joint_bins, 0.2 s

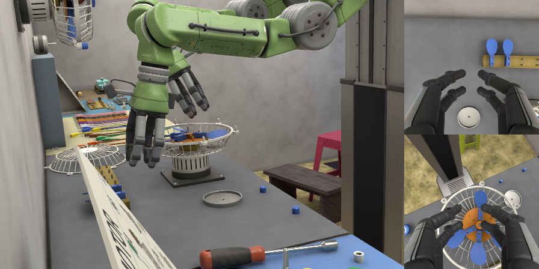R joints -16 -4 61 42 134 156 68, 425 -13 168, -38 23 -89, 41 91 6, 35, tips 18 -25 147, 18 25 147, -18 26 147, -18 -25 147. L joints -1 6 37 57 147 103 -120, 609 189 118, 24 1 -97, 1 -100 0, 21, tips 19 19 146, 18 -19 146, -18 -18 147, -18 19 146. Torso joints 847. Base. Camera 753 1069 355, -29 -93 -22, -95 31 -7

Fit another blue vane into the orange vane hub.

143 111 145 132 127 116 98 70 128 128 128 128 128 128 128 128 128 128 128 128 117 138 108 125 141 81 160 44 128 128 128 128 128 128 128 128 128 128 128 128 127 128 128 128
